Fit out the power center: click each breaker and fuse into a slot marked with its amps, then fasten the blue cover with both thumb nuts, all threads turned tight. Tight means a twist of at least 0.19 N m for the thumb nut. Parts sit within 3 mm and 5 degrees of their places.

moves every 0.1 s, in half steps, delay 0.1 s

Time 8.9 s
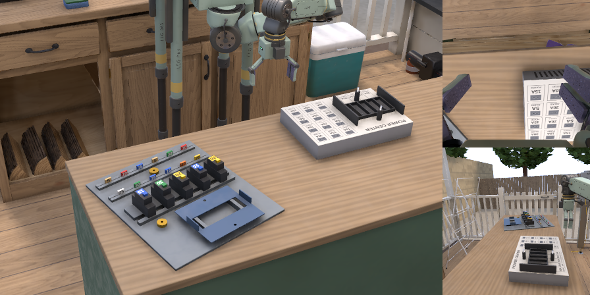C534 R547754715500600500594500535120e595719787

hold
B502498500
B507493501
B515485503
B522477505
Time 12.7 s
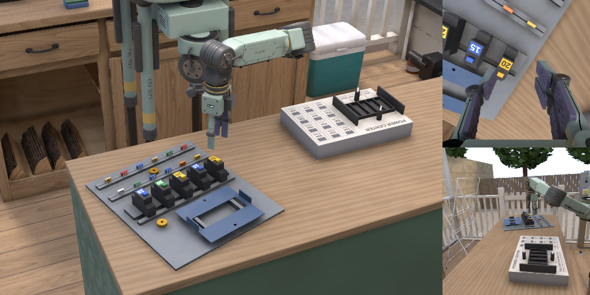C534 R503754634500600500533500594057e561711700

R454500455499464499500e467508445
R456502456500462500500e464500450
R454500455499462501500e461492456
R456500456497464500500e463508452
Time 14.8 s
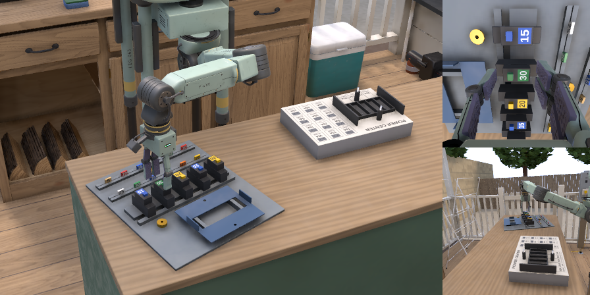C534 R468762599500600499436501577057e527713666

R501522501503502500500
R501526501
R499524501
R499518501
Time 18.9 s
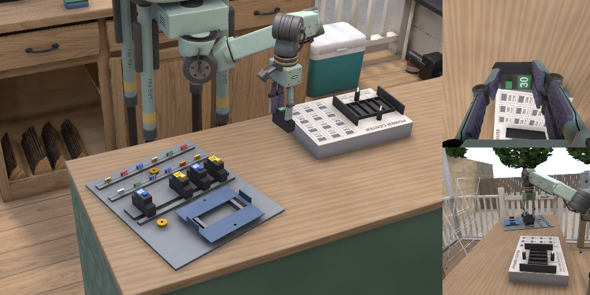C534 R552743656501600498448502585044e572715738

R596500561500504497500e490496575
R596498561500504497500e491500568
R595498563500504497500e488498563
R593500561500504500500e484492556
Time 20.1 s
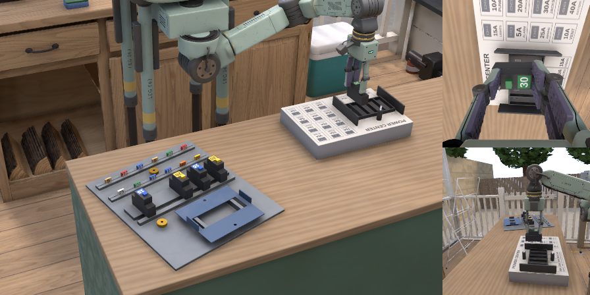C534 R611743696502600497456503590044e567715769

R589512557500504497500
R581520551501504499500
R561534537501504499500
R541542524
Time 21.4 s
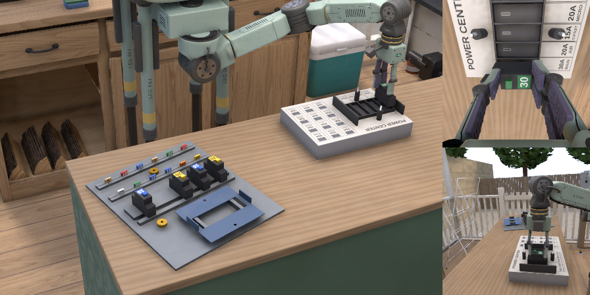C534 R635754711502600497460504592044e570723770

R499508499
R500510500
R500508500
R499504504
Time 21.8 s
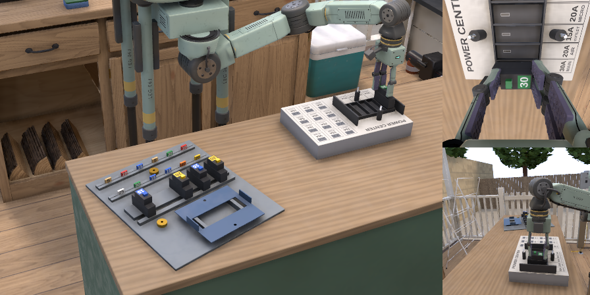C534 R634756711502600497460504592044e570723770

R499500504
R500502503504500501500
R500502497507500504500
R501504496
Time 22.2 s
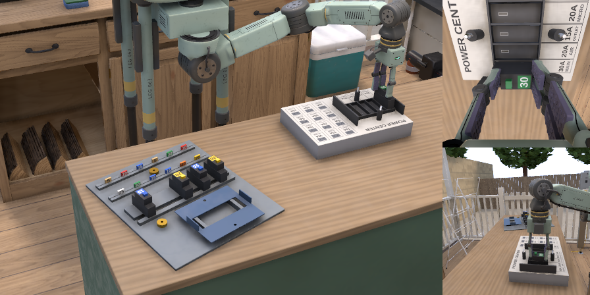C534 R634756712502600498460502592044e570724771

R501504496503500500500
hold
hold
hold
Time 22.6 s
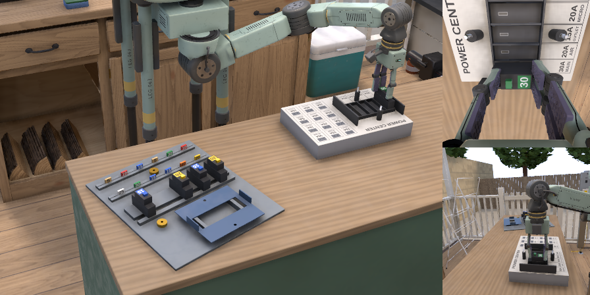C534 R634757711501600501460499592044e570723768

R500510500
R500520500
R500526500
R501528499e499504507
R501530499e499504507
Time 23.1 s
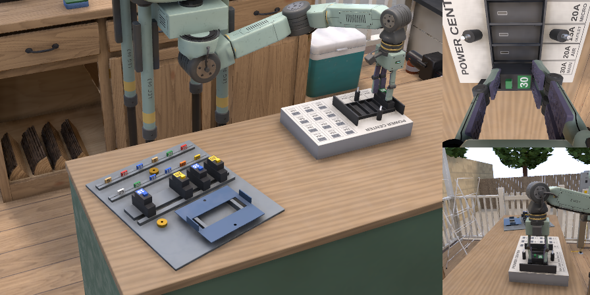C534 R634758711501600501460500592044e570724769

R501528499e499506507
R501514499e496492502
R501500499e496486499
R500498500e499492499
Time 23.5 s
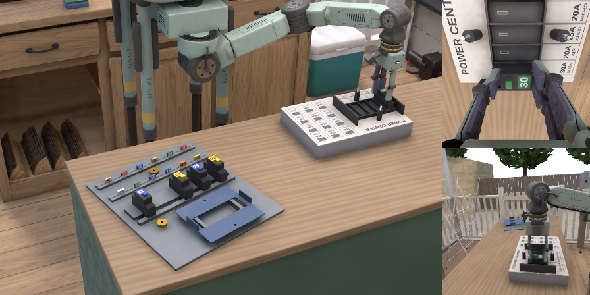C534 R634758711501600501460500592044e569722769

hold
hold
R499498499500500503513
hold
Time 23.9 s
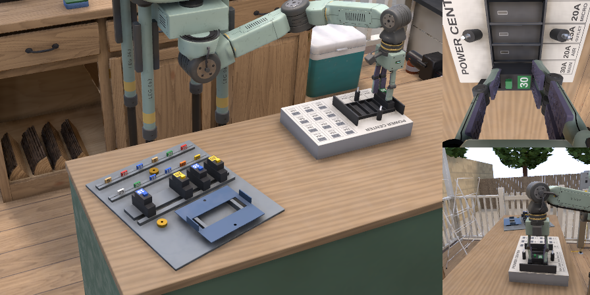C534 R635758711501600501460500592044e569721769

hold
R500500500500500500500
hold
hold
R500490500
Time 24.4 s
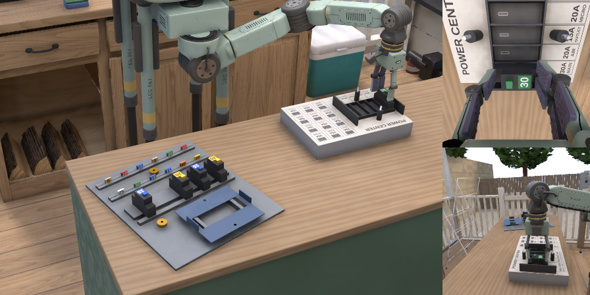C534 R634758711501600501460500591058e569721769

R500474500
R490458493
R469446480500498500500
R443452467
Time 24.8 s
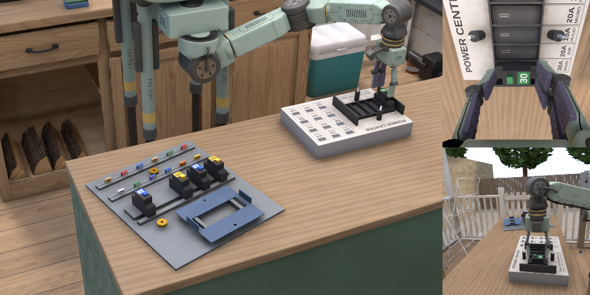C534 R634753711500600500460500591058e569719768

R422470452500496500500
R410488447500494500500
R406496443500494500500e497498506
R403498440499494501500
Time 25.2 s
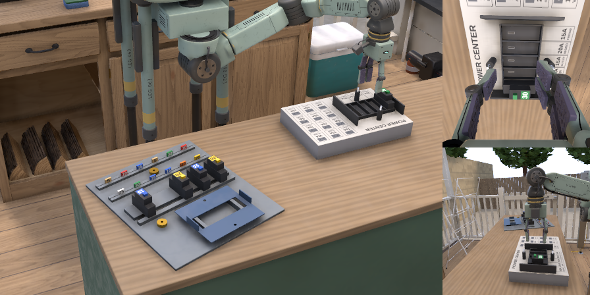C534 R619746702501600501457500590058e566714769

R403500440499494501500
R404500442500494503500e505500486
R406502443500494503500
R406502440499494501500e512504473
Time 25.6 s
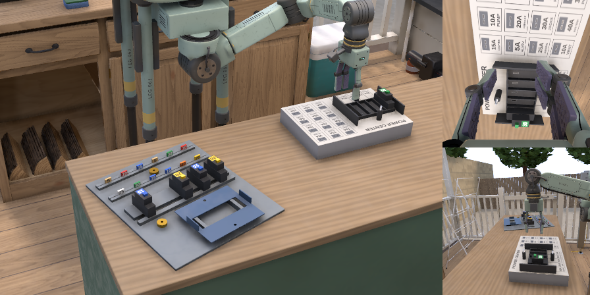C534 R599746689501600501453500588058e566713768

R403500440499494501500e509498467
R403500440499496501500e510496460
R406502443500494503500e509496454
R407500441500494503500e508490450
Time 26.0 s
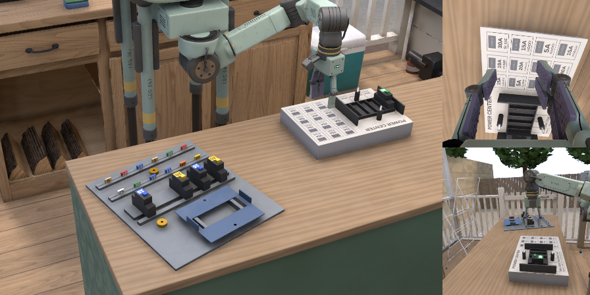C534 R580746677501600500450500586058e568713762

R404500442499494501500
R404500442e506492437
R404500442499496501500e510506427
R407500441499494501500e503496426
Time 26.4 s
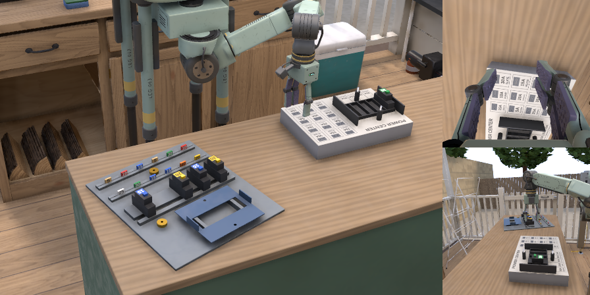C534 R560746664501600500446500584058e570710750

R407500444500494500500
R406500443500494500500
R404500442499494501500e492500411
R409502443499494501500e491508410
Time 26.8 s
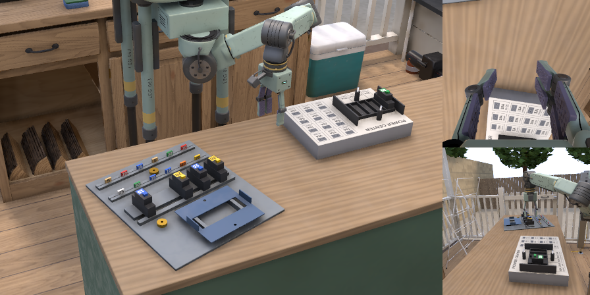C534 R540746652501600501443500582058e568707734

R407502441499496501500e481500409
R404502442499494501500e476506405
R406506443499494501500e472508406
R411520446
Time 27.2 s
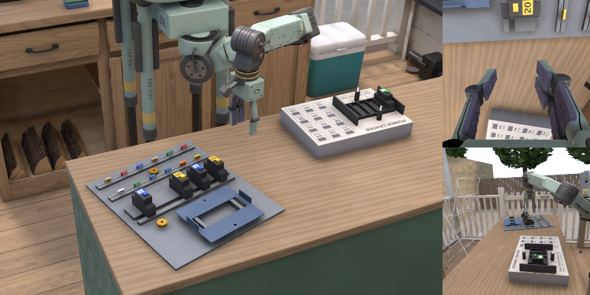C534 R521746639501600500439500580058e565708714

R420534451500496500500
R439546463
R464554477499498501500e498538460
R484552491e512554473
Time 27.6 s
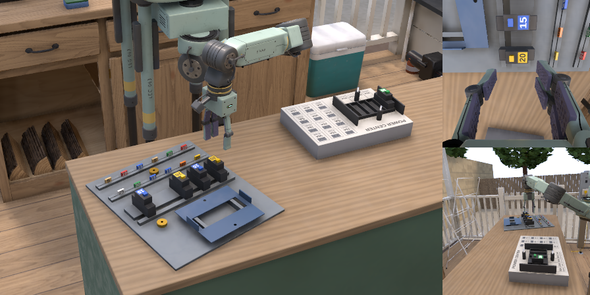C534 R504752629501600501437500578058e559708699

R496542496e512540487
R500524500e507518498
hold
R501502501
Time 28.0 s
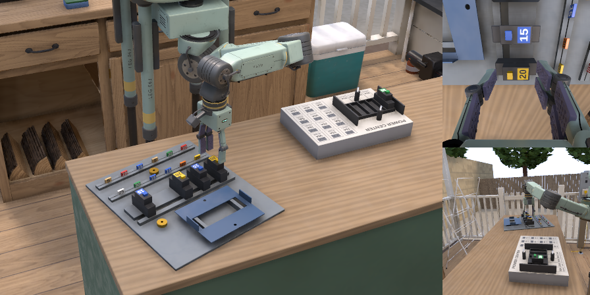C534 R502761628500600500437500577058e560716695

R500500500
hold
R500506500
R500516500
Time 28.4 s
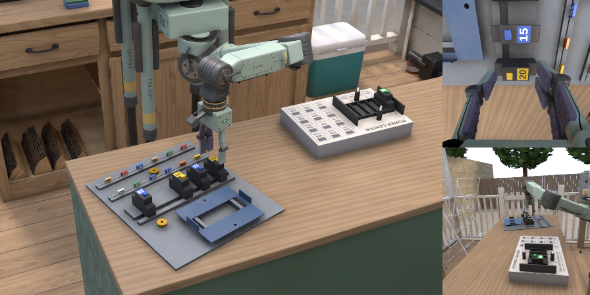C534 R502762628500600500437500577058e561716695

R500524500
R500526500499500499500
R500522500
R500514500
